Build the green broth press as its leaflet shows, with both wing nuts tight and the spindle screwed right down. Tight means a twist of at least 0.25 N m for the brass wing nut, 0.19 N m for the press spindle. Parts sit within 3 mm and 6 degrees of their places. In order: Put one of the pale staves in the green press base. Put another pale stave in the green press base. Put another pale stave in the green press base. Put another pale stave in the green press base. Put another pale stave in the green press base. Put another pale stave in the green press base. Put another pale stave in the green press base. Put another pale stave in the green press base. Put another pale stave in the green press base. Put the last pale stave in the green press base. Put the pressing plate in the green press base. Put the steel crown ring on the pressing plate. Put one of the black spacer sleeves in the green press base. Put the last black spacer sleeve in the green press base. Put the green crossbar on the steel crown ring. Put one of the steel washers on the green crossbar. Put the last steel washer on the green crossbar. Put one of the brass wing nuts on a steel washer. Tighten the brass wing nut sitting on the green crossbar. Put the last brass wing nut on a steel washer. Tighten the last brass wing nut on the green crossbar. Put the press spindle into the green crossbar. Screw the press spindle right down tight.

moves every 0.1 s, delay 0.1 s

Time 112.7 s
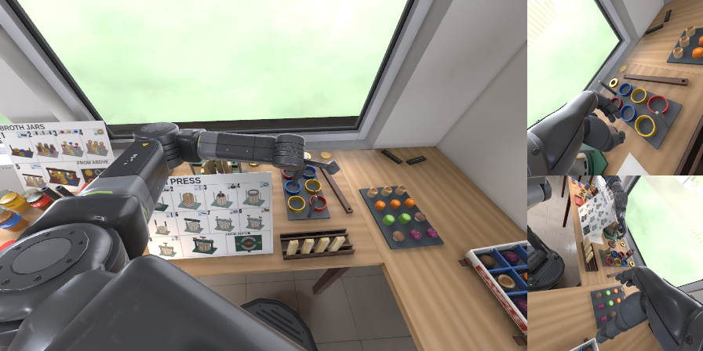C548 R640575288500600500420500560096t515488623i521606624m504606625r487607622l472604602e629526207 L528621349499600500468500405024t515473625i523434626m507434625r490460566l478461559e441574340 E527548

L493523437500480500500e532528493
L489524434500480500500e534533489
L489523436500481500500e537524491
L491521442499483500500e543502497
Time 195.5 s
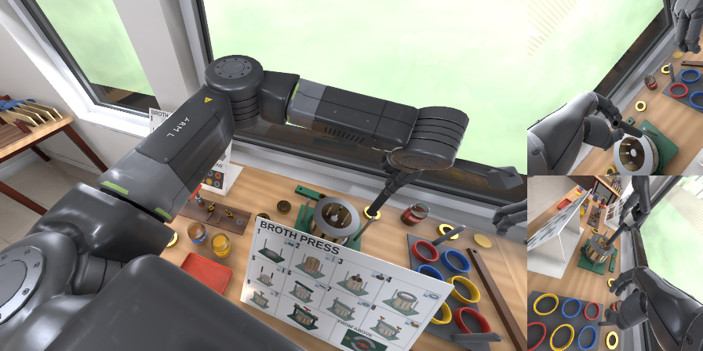C548 R637598297500600500423500563031t515523624i523569625m507570625r490540566l479539559e632545212 L580592323499600499439499421013t515467625i524438626m506439626r490457556l478458551e491539332 E527548

Lt501489497i499506498m499506497
hold
hold
Lm500505498
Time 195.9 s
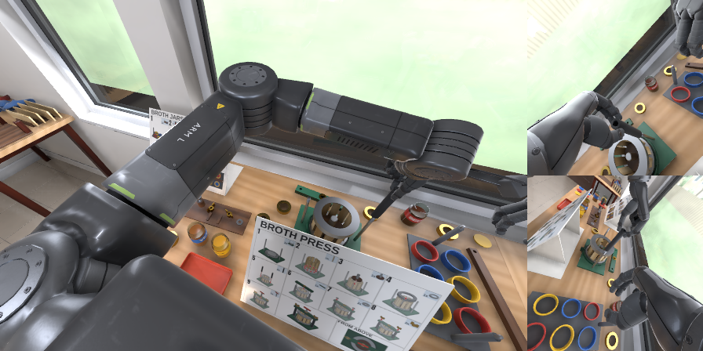C548 R637598297500600500423500563031t515523624i523569625m507570625r490540566l479539559e633544212 L582593322500600500441500419014t515467625i524438626m506439625r490457556l478458551e493539331 E527548

hold
L498500500500500499500
L497501500
L497503499500500498500
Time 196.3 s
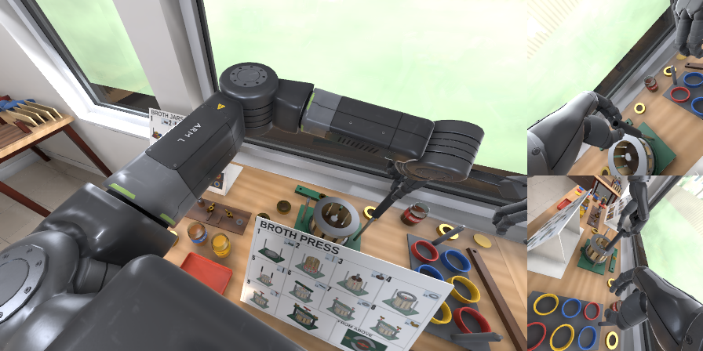C548 R637598297500600500423500563031t515523624i523569625m507570625r490540566l479539559e632545212 L582594322500600500441500420014t515467625i524438626m506439625r490457556l478458551e492540332 E527548

L497503499500500497500
L498504499
L498504500
L498505499
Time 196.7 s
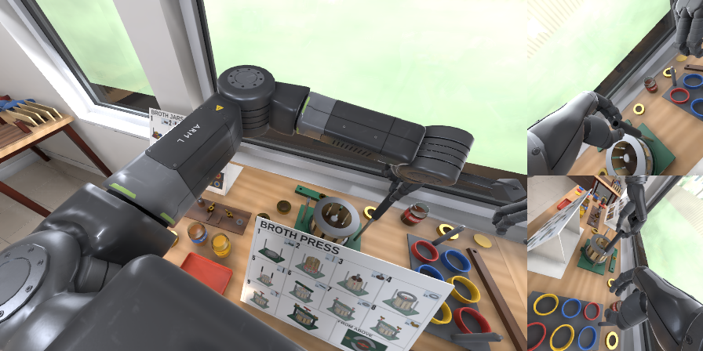C548 R637598297500600500423500563031t515523624i523569625m507570625r490540566l479539559e632545212 L582596322503600500441502420014t515467625i524438626m506439625r490457556l478458551e491541332 E527548

L498504499
L498504500
hold
L498501500
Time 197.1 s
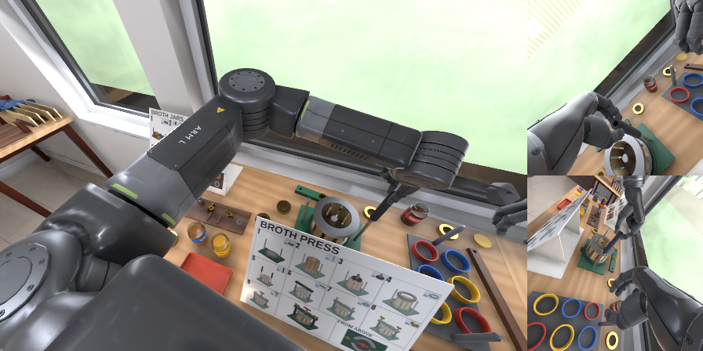C548 R637598297500600500423500563031t515523624i523569625m507570625r490540566l479539559e632545212 L582598322503600500441501420014t515467625i524438626m506439625r490457556l478458551e491542333 E527548

hold
hold
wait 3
L498498500
L497498500
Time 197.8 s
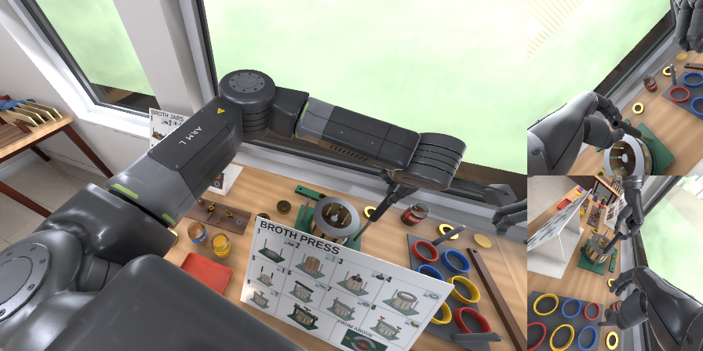C548 R637598297500600500423500563031t515523624i523569625m507570625r490540566l479539559e632545212 L582598322503600500441502420014t515467625i524438626m506439625r490457556l478458551e491542333 E527548

hold
hold
hold
L499504499
L499510499
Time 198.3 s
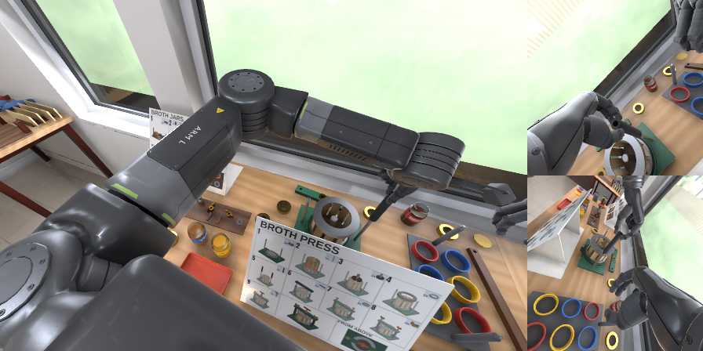C548 R637598297500600500423500563031t515523624i523569625m507570625r490540566l479539559e632544212 L581598322503600500441502419014t515467625i524438626m506439625r490457556l478458551e491543333 E527548

L498521499
L498529499e505515499
L498536499e506519498
L499537500e505521498
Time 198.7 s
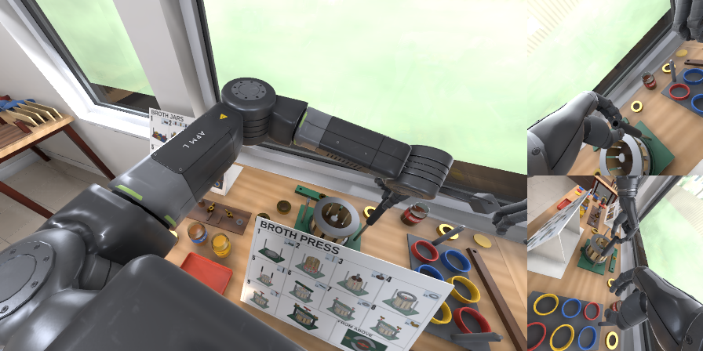C548 R637598297500600500423500563031t515523624i523569625m507570625r490540566l479539559e632545212 L581608322503600500441501419014t515467625i524438626m506439625r490457556l478458551e492548333 E527548

L498539499e506522497
L498538499
L498539499
L499537500
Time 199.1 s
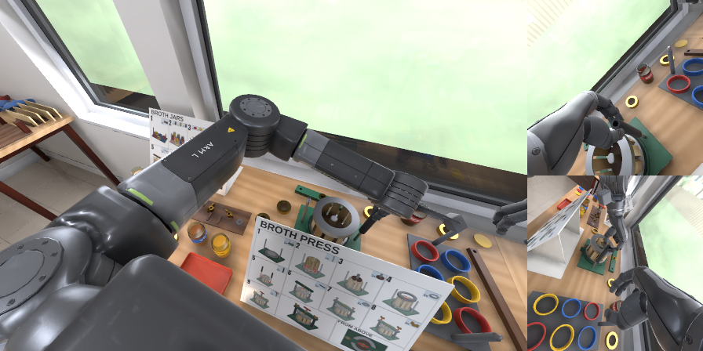C548 R637598297500600500423500563031t515523624i523569625m507570625r490540566l479539559e632545212 L581623322503600500441501419014t515467625i524438626m506439625r490457556l478458551e493557332 E527548

L499532500
L499525499
L498516499t500488496
L498508499
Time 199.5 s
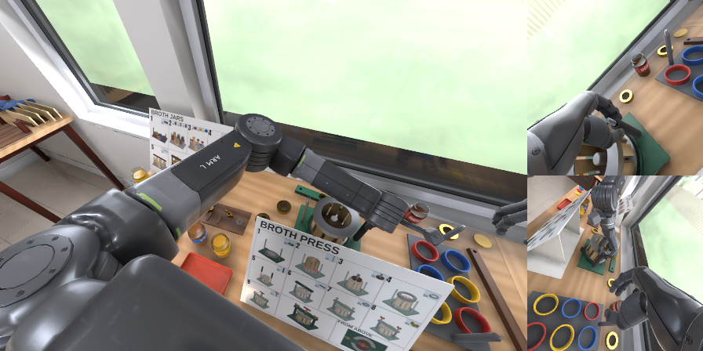C548 R637598297500600500423500563031t515523624i523569625m507570625r490540566l479539559e632545212 L581636322503600500441501420014t515467625i524438626m506439625r490457556l478458551e494565331 E527548

hold
hold
hold
L499499500t501491498i500504499m500504499
Lt500497500i500502500m500501500
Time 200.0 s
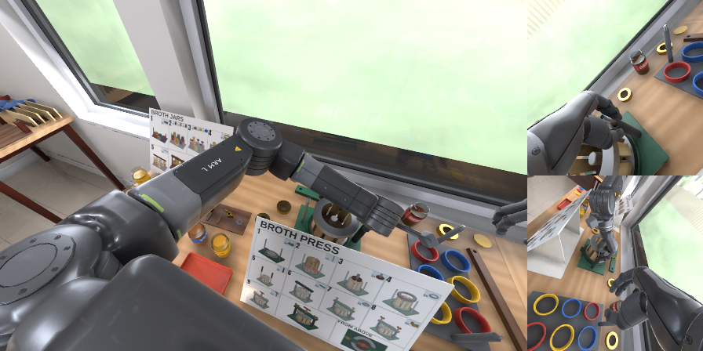C548 R637598297500600500423500563031t515523624i523569625m507570625r490540566l479539559e632545212 L581637322503600500441502419014t514467625i524438626m506439626r490457556l478458551e494565331 E527548

Lt500501500i500499500m500499500
Lt500501500i499499500
Lt500502500i499498500m500498500
Lt500502500i500497500m500497500
Lt500506500i500494500m500494500r500501501l500501501
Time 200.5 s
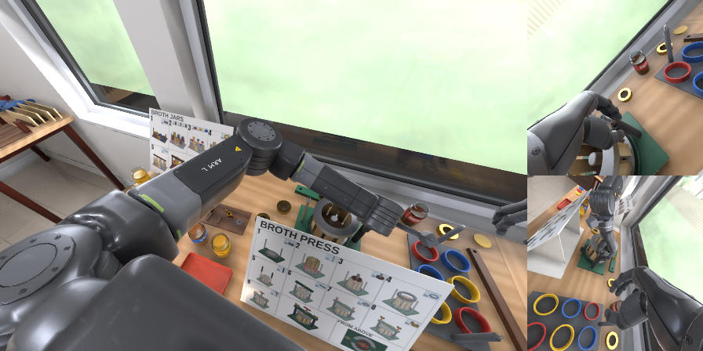C548 R637598297500600500423500563031t515523624i523569625m507570625r490540566l479539559e632545212 L581637322503600500441502419019t514470625i523436626m506436626r490457556l478458551e494565331 E527548

Lm500494500r500501502l500500503
Lr500502506l500501503
Lt501502500r500501504l501502506
Lm501500500r500503504
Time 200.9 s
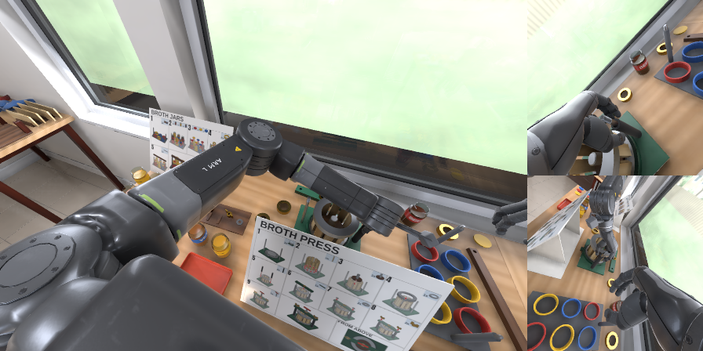C548 R637598297500600500423500563031t515523624i523569625m507570625r490540566l479539559e632545212 L581637322503600500441502419030t514475625i523431626m506430626r490459561l478460555e494565331 E527548

Lr500502504l500500503
L498497500l500500502
L498491500
L499482500r500499501
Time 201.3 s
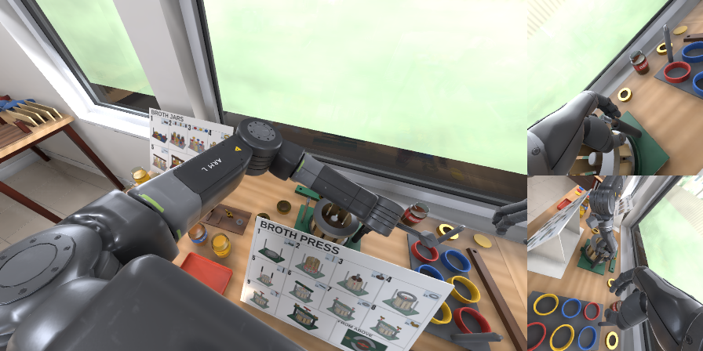C548 R637598297500600500423500563031t515523624i523569625m507570625r490540566l479539559e632545212 L581636322503600500441502420030t515476625i523431626m507431626r490461565l478461559e494565331 E527548

L499467500r500499501
L497454500r500499501
L490451502500502500500
L480458504500505500500t500501499i500499499m500499499
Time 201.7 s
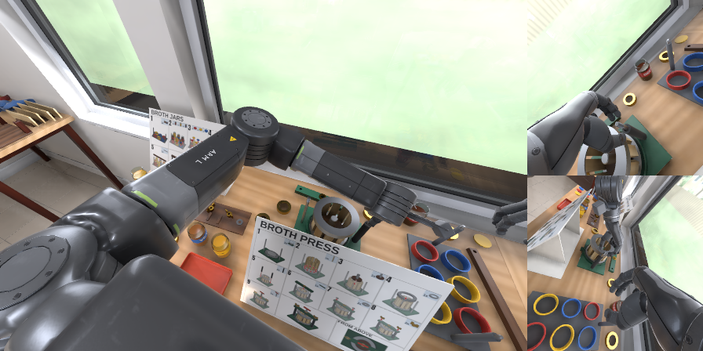C548 R637598297500600500423500563031t515523624i523569625m507570625r490540566l479539559e632545212 L580621322503600500440502420030t515476625i523431626m507431626r490460566l478461559e491557333 E527548

L464473509500510500500e462478519
L451486513500514500500t500501500i500499500m500499500
L440497517500516501500
L434503518500518501500
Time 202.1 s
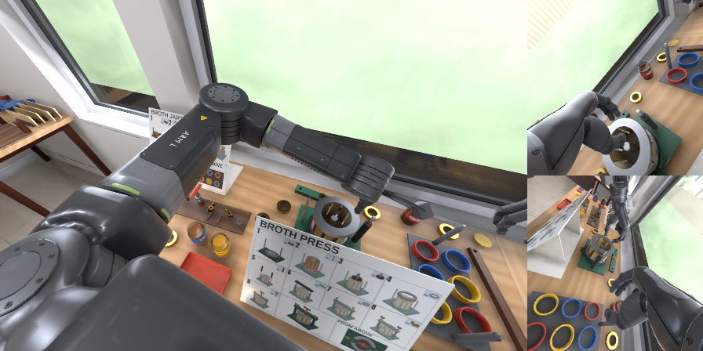C548 R637597297500600500423500563031t515523624i523569625m507570625r490540566l479539559e632544212 L563613327503600500428502431033t515477624i524429626m507429625r490460566l478461559e471550341 E527548

L431507518500519501500e420497510
L430508518500520500500e417494502
L431507518500520500500
L430508518499520501500
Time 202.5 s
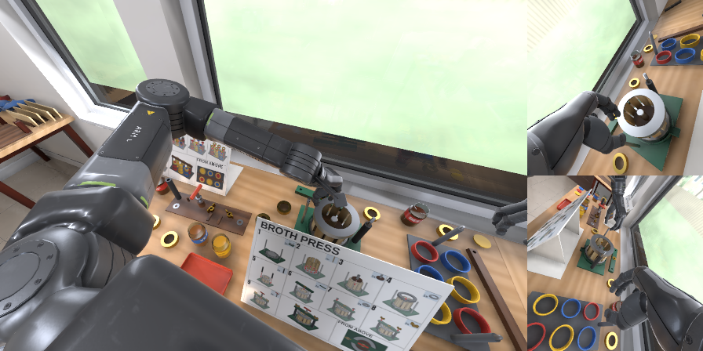C548 R637598296500600500423500563031t515523624i523569625m507570625r490540566l479539559e633545212 L537617334503600500412502453033t515477625i524430626m507429625r490460566l478461559e439550342 E527548

L432506518500519501500
L432506518500519501500
L436506517500518500500
L438506517500517500500
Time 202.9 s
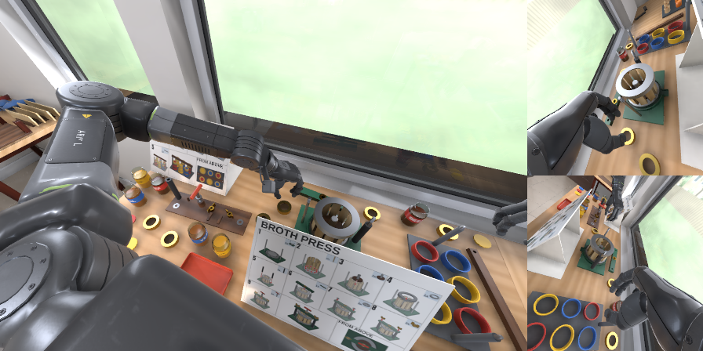C548 R638598296500600500423500563031t515523624i523569625m507570625r490540566l479539559e633545212 L511620341502600499403502477033t515477625i524430626m507429625r490460566l478461559e412548333 E527548

L441506517500517500500
L441506517500517501500
L438506517500518501500
L435506517500519501500
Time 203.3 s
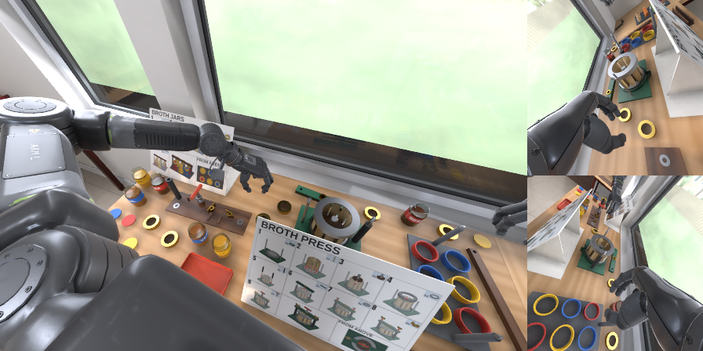C548 R638598297500600500423500563031t515523624i523569625m507570625r490540566l479539559e633545212 L487623348501600499400501498033t515477625i524430626m507429625r490460566l478461559e395551321 E527548

L433507517500520500500
L432507518500521500500
L432507518500521501500
L433506518501520501500
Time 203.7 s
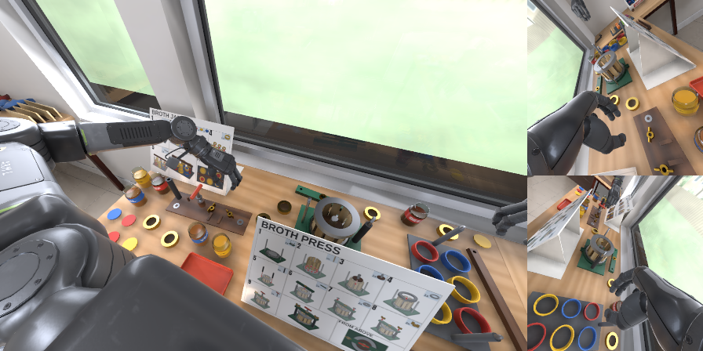C548 R638598297500600500423500563031t515523624i523569625m507570625r490540566l479539559e633545212 L461626355502600499403502525033t515477625i524430626m507429625r490460566l478461559e388553312 E527548

L433507518501520501500
L433507519500520501500
L432507519500520502500
L433507518500520502500
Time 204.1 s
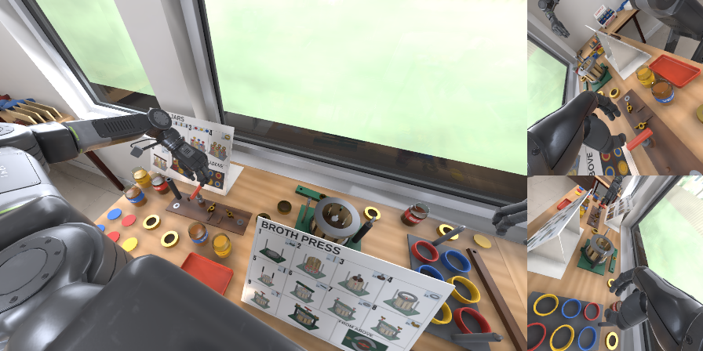C548 R638598297500600500423500563031t515523624i523569625m507570625r490540566l479539559e633545212 L434628363501600500413501549033t515477625i524430626m507429625r490460566l478461559e388554312 E527548

L436507517500519502500e514501518
L443506516500518501500
L455504513500515502500
L469503509500510502500
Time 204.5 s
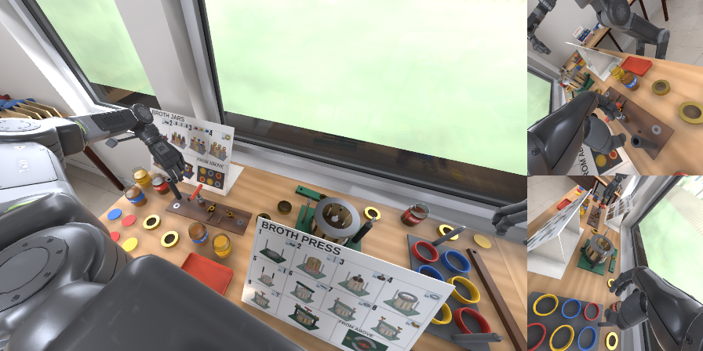C548 R638598297500600500423500563031t515523624i523569625m507570625r490540566l479539559e634545212 L412631369502600500427501568033t515477625i524430626m507429625r490460566l478461559e393556318 E527548

L482501505500506502500
L493500502
hold
hold
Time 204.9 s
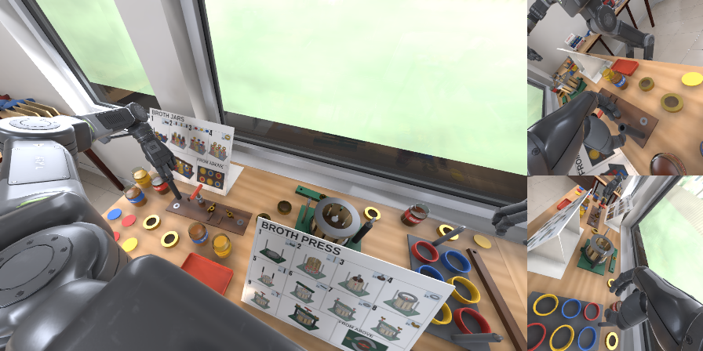C548 R638598296500600500423500563031t515523624i523569625m507570625r490540566l479539559e633545212 L407632370500600500430500572033t515477625i524430626m507429625r490460566l478461559e395557320 E527548

L500499499
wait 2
L501499499
L502499499
hold
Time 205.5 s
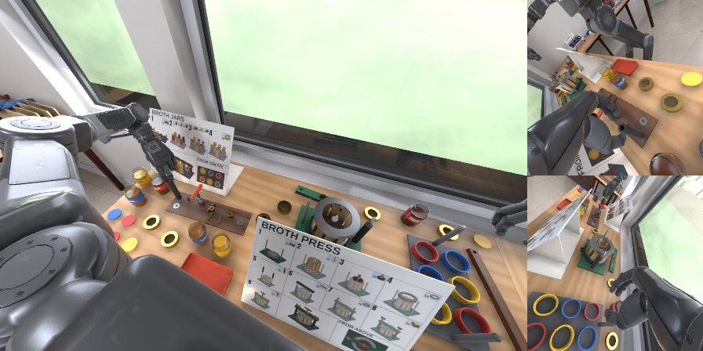C548 R638598297500600500423500563031t515523624i523569625m507570625r490540566l479539559e634545212 L407632370500600500430500572033t515477625i524430626m507429625r490460566l478461559e396557320 E527548

hold
hold
L500503500
L500508500
L500513500
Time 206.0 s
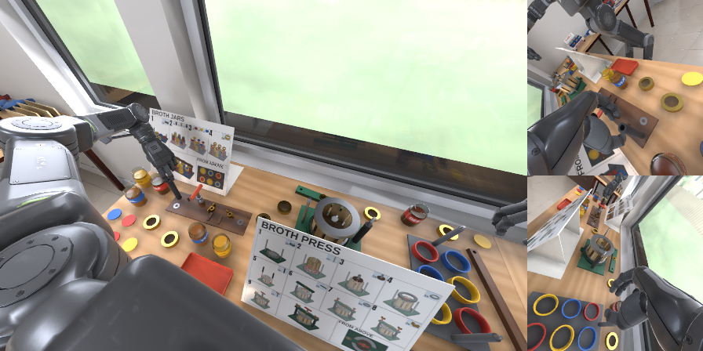C548 R638598297500600500423500563031t515523624i523569625m507570625r490540566l479539559e634545212 L407633370500600500430500572033t515477625i524430626m507429625r490460566l478461559e396557321 E527548

L500516500
L500514499
L500509499t500496500i500504500m500503500
Lt500494500i500506500m500505500
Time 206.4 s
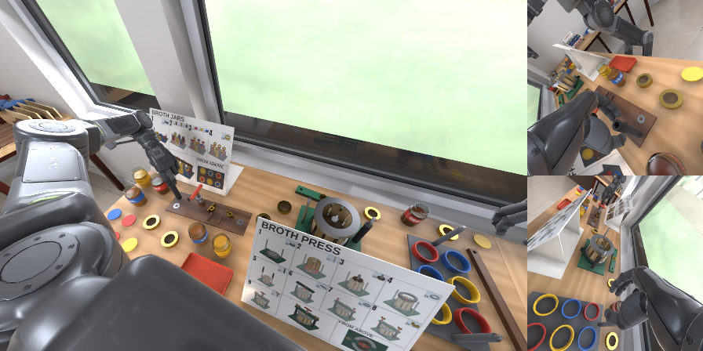C548 R638598296500600500423500563031t515523624i523569625m507570625r490540566l479539559e633545212 L407639370500600500430500572031t515476625i524430626m507430625r490460566l478461559e398560322 E527548

L500500499t500494500i500506500m500505500
Lt500495500i500506500m500505500
L500499499t500495500i500506500m500505500
Lt500495500i500506500m500506500
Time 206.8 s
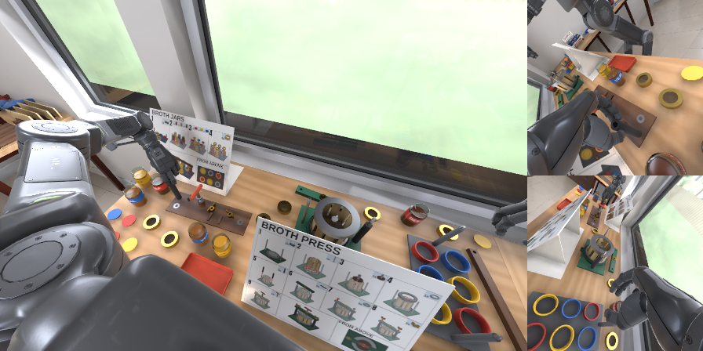C548 R638598297500600500423500563031t515523624i523569625m507570625r490540566l479539559e633545212 L407639370500600500430500572018t515470625i524438626m507437626r490460566l478461559e398560323 E527548

Lt500500499i500502500m500503500
Lt501493498i499503499m499502499
Lt501487496i499505498m499504498r500500497l501500498
Lt502483495i499507497m499506497
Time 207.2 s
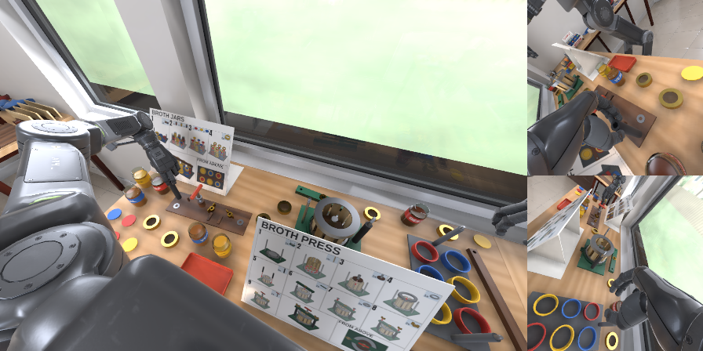C548 R638598297500600500423500563031t515523624i523569625m507570625r490540566l479539559e633545212 L407639370500600500430500572015t515469624i524440626m506438626r490460565l479461559e398560323 E527548

Lt501485495m500506497r500500497l501500497
L500496499t501485496i499508498m500507497r500500497
L500491499i499508498r500500497l500500498
L500483499r500500497l500500498
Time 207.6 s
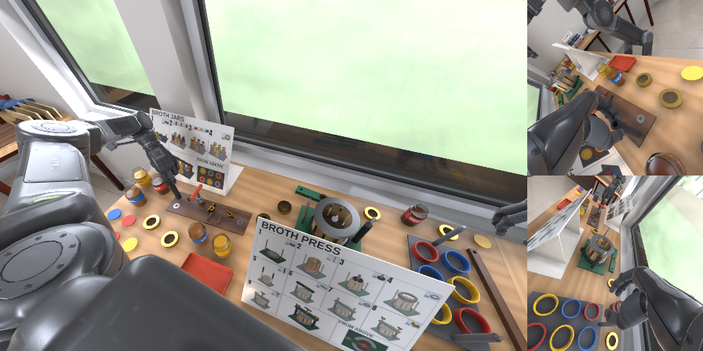C548 R638598296500600500423500563031t515523624i523569625m507570625r490540566l479539559e633545212 L407638370500600500430500572013t515468624i524440626m506438625r490460561l479461556e398559322 E527548

L501475499
L501464499i498508497r500499497l500499498
L502454499e488482490
L507450497500501500500
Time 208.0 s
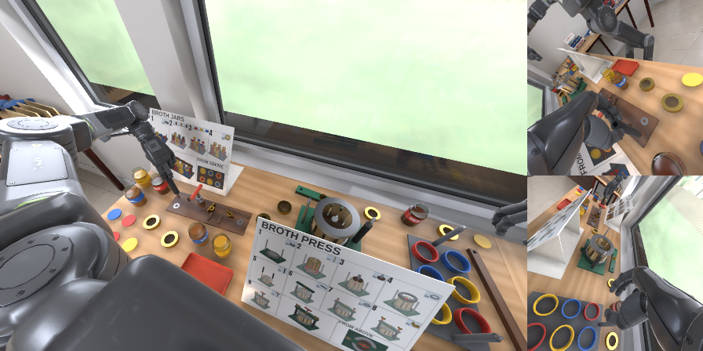C548 R638598296500600500423500563031t515523624i523569625m507570625r490540566l479539559e634545212 L407626370500600500430500572013t515468625i524440626m506438625r490459558l479460553e394554319 E527548

L517451495500503500500r499499498l500499498
L534461491500505500500
L551473487500507500500
L563482484499508500500r500498499l500499499
